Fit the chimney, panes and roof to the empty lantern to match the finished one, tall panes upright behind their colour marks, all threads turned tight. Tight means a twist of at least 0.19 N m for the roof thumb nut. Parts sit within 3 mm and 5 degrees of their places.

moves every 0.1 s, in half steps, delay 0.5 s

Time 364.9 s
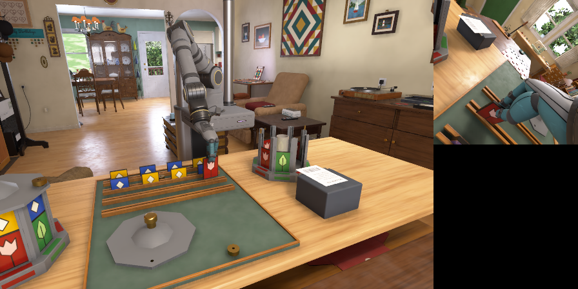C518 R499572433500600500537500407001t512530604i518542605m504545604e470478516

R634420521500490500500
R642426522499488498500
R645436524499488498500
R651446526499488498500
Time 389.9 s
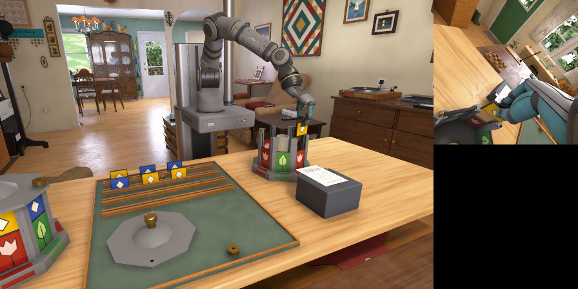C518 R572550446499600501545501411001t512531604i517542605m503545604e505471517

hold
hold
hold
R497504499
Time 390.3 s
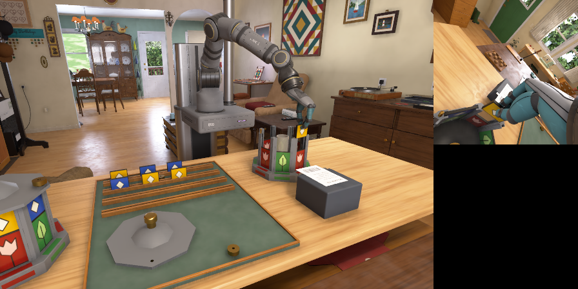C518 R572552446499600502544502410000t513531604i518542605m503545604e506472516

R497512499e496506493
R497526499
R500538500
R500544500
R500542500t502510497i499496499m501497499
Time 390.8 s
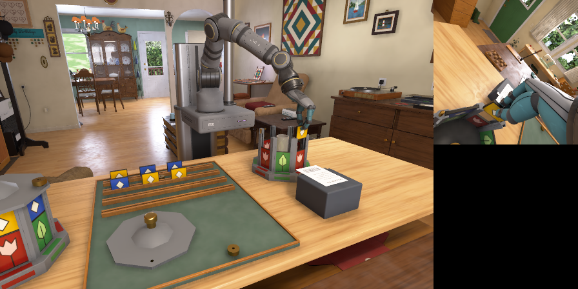C518 R572552446499600501545502410000t513531604i518542605m503545604e506472516

R498536501t501504499i500499500m500499500
R499528498t500499500i500501500m500501500
Rt500499500
R499508498t500498500i500502501m500502500
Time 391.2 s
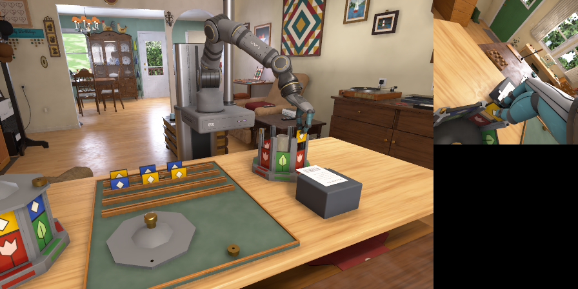C518 R571556446499600502544502410001t513531604i518542605m503545604e506473515

Rt500498500i500504501m500503500
Rt501495499i500509500m500506500
Rt501493499i500516500m500507500
Rt501496499i500511499
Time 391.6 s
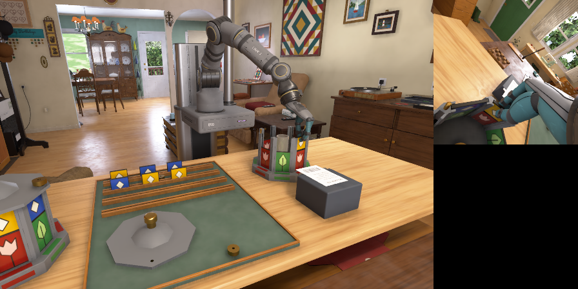C518 R571562446499600502544502410003t512529605i518543606m503546605e508475514

Rt500499500i500506499
Rt500502501
R498490501i500499500
R498480501
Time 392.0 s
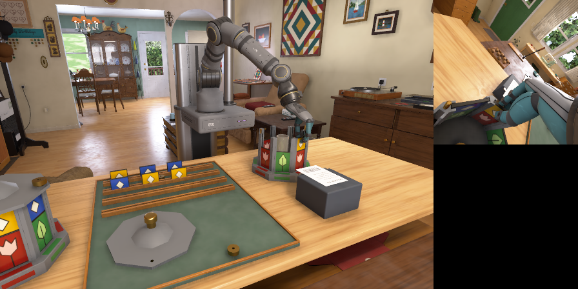C518 R572563446499600501544502410010t512525604i518546606m503550604e508475513

R497460499t500501500
R495442498
R483432497
R470434498
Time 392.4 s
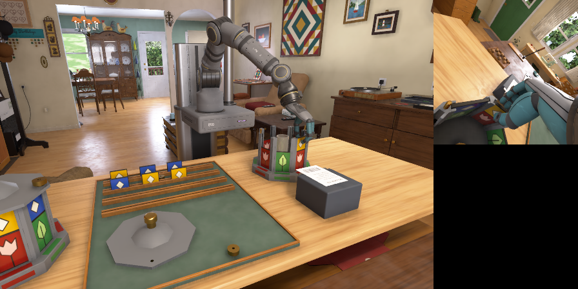C518 R572563446499600502544502410019t513523605i518555605m503554605e508475513

R445450497
R419468495500502500500
R391484493
R370494492500504500500
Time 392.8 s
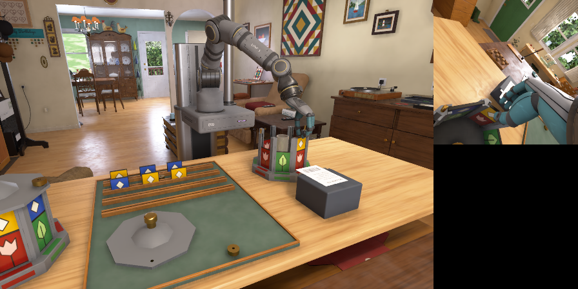C518 R571557446499600501544502410017t513524605i518555605m503554605e507474515

R356504491500504500500e425482529
R350514492500504500500e422488527
R345522492500504500500
R345530492500504500500
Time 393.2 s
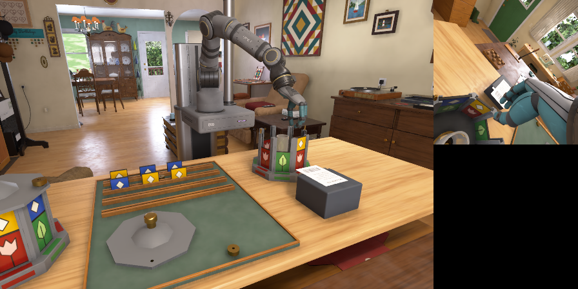C518 R563549445499600501544501410017t513524605i518555605m503554605e501470518

R347538491500504500500
R350544492500504500500
R351550491500504500500
R352552493
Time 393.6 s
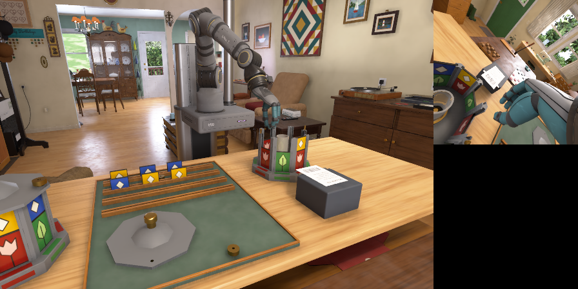C518 R542550443499600501542501409017t513524605i518555605m503554605e491466523

R352554493498504501500
R352554493498504501500
R357552493
R363550492500504500500e407566516
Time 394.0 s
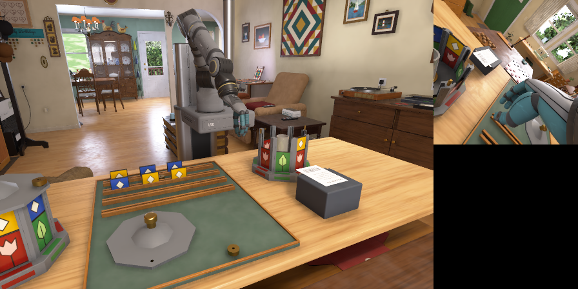C518 R518556442500600501541501409017t513524605i518555605m503554605e479467525

R377544493
R396540495500504500500
R424540496
R449542497
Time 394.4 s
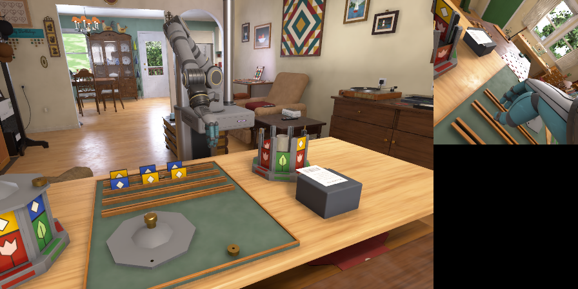C518 R496564440500600500539500408017t513524605i518555605m503554605e465473526

R472540499
R488534499
R497524499
hold
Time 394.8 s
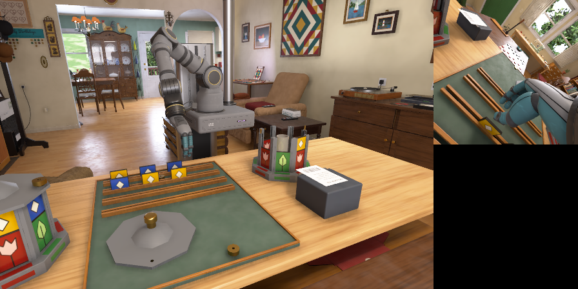C518 R477571439500600500537500407017t513524605i518555605m503554605e452483528

hold
hold
R500500500
hold
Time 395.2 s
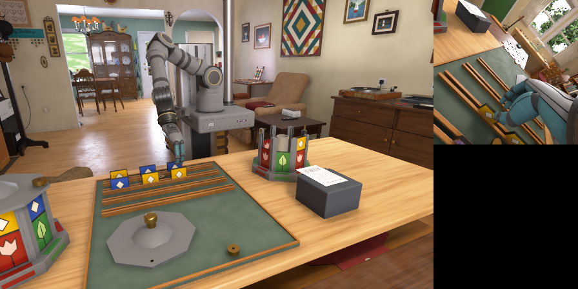C518 R472577439500600500537500407017t513524605i518555605m503554605e448488528

hold
R500504500
R500512500t500504500i500497500m500498501
R500524500t500506500i500495500m500496501
R502532499i500495500m500496500
R502532499t500506500i500495500m500494500
R502528499t500506500i500495500m500494500
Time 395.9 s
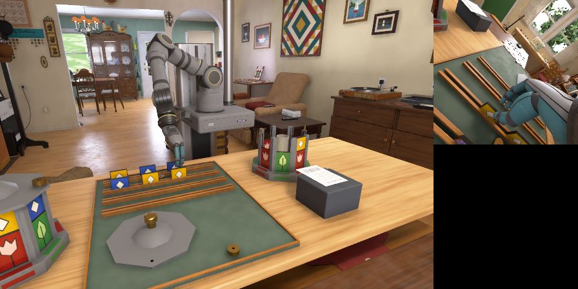C518 R472578439500600500537500407017t513524605i518555605m503554605e448488527

Rt500505500i500494500m500495500
Rt500503500i500494500m500496500
Rt500505498i500498499m501498499
Rt501510496i500496497m501497498
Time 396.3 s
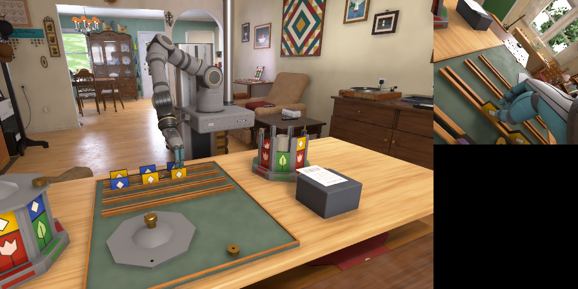C518 R472581439500600500537500407009t513529605i518551605m503551606e448490526

Rt501515494i499493495m501496497
R500502500i499492496
hold
hold
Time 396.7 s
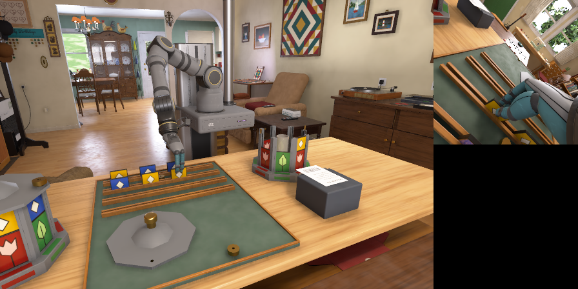C518 R472584439500600500537500407002t513532606i518546606m503546606e448491525

R500492500
R500482500
R502460499
R503440501
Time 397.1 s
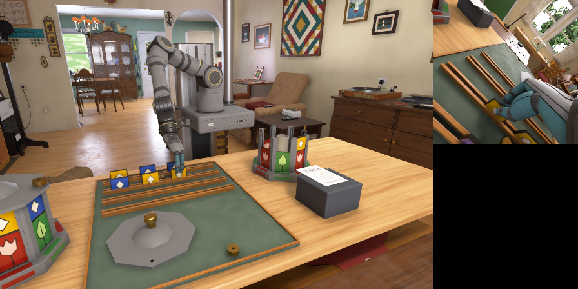C518 R472584439500600500537500407000t513534604i518546605m504546605e448491524

R512420501498504501500
R525408505500508500500
R550408510500518500500
R577416519500528500500
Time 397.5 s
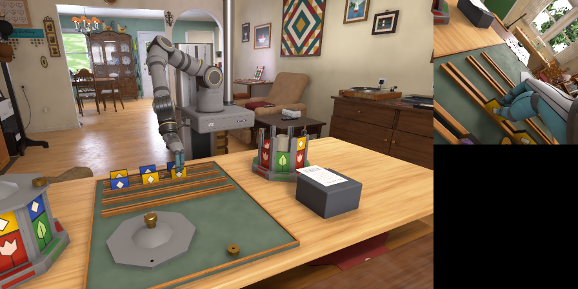C518 R472583439500600500537500407000t513534604i517547606m504546605e448491525

R604428528500538500500
R624434531500546500500
R633436535498550501500e694408528
R636432533498552501500
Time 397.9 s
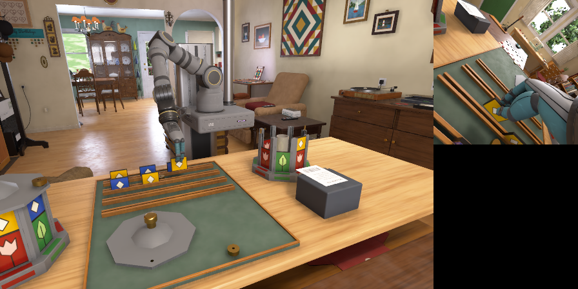C518 R473573439500600500535500406000t513534604i517547606m504546605e450485528

R639428534496554500500
R641428533496554500500
R643434534496554500500
R644442536497554499500
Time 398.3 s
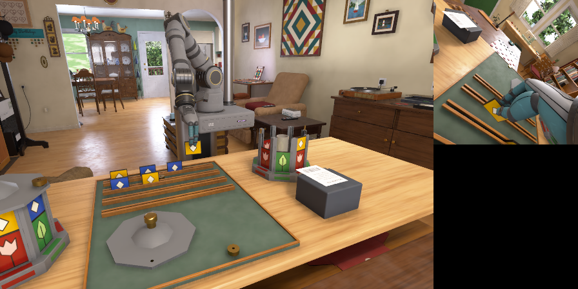C518 R487562443499600501519501402000t513534604i517547606m504546605e469468530

R645452538497556499500t502512495i500491496
R645460542497556499500
R644472545497556499500
R644482548498556501500
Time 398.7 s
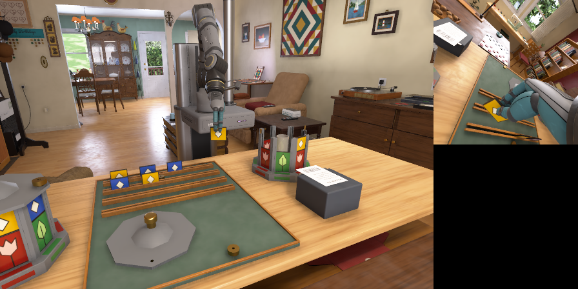C518 R508552449498600500492500400000t513534604i517547606m504546605e494459537

R643492550498556501500e566540439
R641496551498556501500
R636500550500552500500
R626500548500550500500
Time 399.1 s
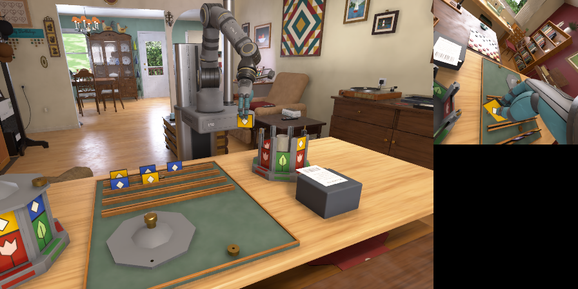C518 R529544455498600499464498407000t513533604i518546605m504546605e501458539

R609500541500544500500
R592502534498536501500
R567508526498526501500
R546516519498518501500
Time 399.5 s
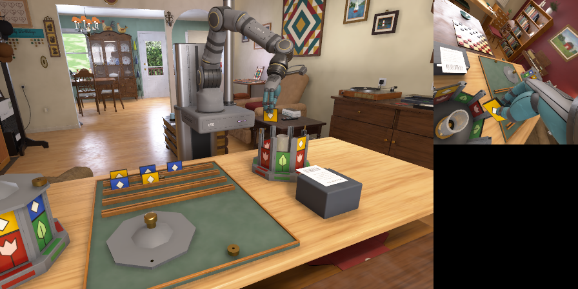C518 R551541462498600498438497421000t513533604i518546605m504546605e511464531

R525522510
R512524505
R503518501501502497500
hold
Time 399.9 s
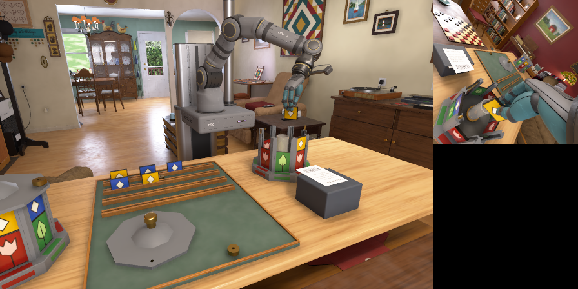C518 R570541469497600499421497439000t513533604i518546605m504546605e524473525

R497504499
hold
hold
hold
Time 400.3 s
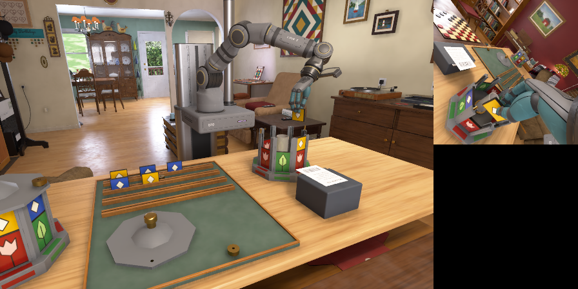C518 R576544471497600498416496446000t513533604i518546605m504546605e530478523

hold
hold
hold
hold
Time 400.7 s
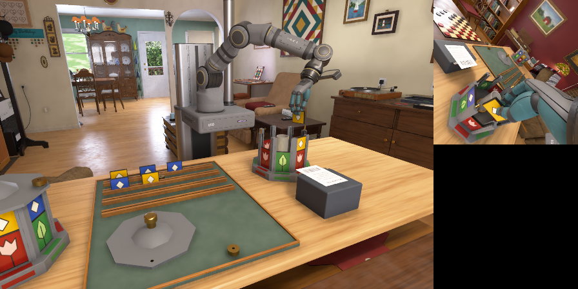C518 R576546472498600498416497446000t513533604i518546605m504546605e530478523

R499504498506498504500
R500508500512496505500
R500514500512496505500
R500518500
R500518500
R499518498
R499516498
R497516499
R497514499
